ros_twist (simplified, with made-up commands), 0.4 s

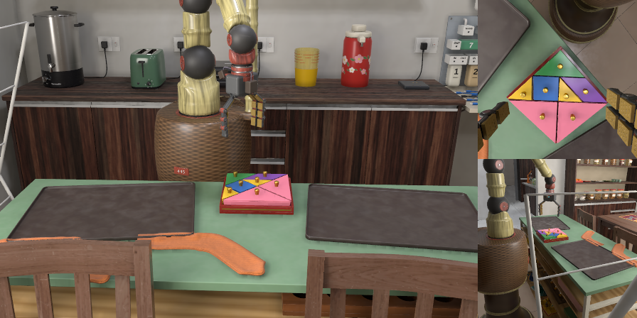R 356 299 205, 0 -1 -100, -93 37 0, 132. Base. Camera 1719 811 675, -87 -33 -36, -36 93 0

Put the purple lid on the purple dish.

finished: true
